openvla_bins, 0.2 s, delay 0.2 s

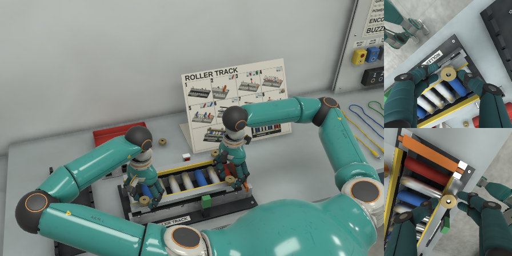R 119 158 1236, 0 79 62, 74 42 -53, 36, tips 0 -27 146, 12 26 147, -12 26 146. L -141 212 1167, -1 78 63, -93 -24 28, 36, tips 0 27 146, 12 -26 147, -12 -26 147. Base. Camera 1003, 0 -78 -62

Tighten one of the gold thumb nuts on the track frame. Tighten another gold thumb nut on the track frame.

128 128 128 128 68 80 49 128 128 127 128 129 127 128 129 128 128 128 128 129 68 78 49 128 127 127 128 128 127 128 127 127 128 128 128
